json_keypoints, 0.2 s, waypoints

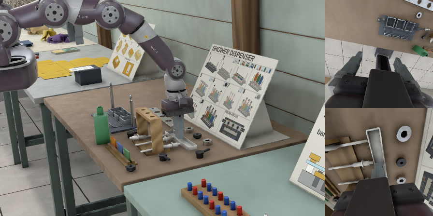R 568 -228 28, 0 0 -100, 99 11 0, 0. L 323 219 314, 1 0 -100, 12 -99 0, 94. Base. Camera 63 -1848 615, 26 92 -28, 95 -29 -7
{"right": {"points": [568.0, -228.8, 147.9, 558.3, -229.4, 27.8, 578.2, -227.3, 27.9]}, "left": {"points": [321.5, 219.5, 433.8, 329.7, 162.7, 314.0, 315.9, 275.9, 313.7]}, "base": [0.0, 0.0, 0.000]}

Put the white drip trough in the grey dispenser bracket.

{"right": {"points": [571.8, -235.1, 135.9, 553.3, -237.7, 15.8, 591.1, -234.0, 15.9]}, "left": {"points": [321.5, 219.7, 433.0, 329.7, 162.9, 313.2, 315.9, 276.0, 312.9]}}
